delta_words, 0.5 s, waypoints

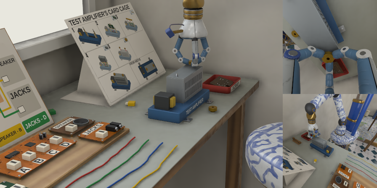R 154 391 1444, 0 100 0, -5 0 100, 19, tips 0 -22 132, 15 6 132, -13 6 132. Camera 503, -1 32 95, 100 2 0

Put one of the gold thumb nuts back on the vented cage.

R right 5 up 1 cw 69 close 15t500509496i492495495m506493496
